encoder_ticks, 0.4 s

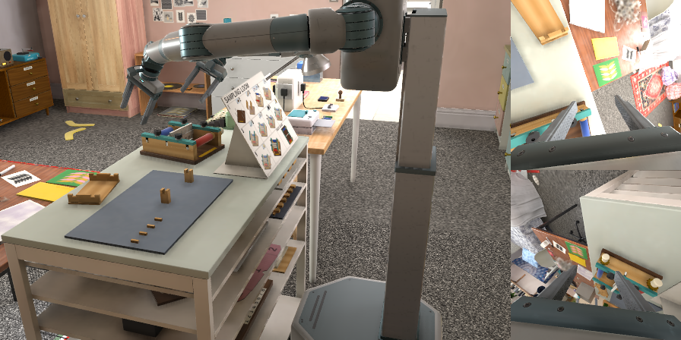R joints 58 42 -56 66 -78 56 96, 804 -277 172, 39 64 -66, -91 17 -38, 90. L joints 86 14 -102 60 -108 53 -46, 878 75 185, 49 -9 -86, 85 -16 50, 90. Torso joints 855. Base. Camera -112 1664 698, 29 -88 -38, -95 -31 -2
2712,2528,1410,2794,1156,2687,3144,90,3029,2209,891,2730,819,2656,1524,90,855,0,0,2048

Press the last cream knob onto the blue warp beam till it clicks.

2717,2534,1411,2799,1159,2694,3147,90,3039,2211,885,2734,830,2657,1522,90,855,0,0,2048
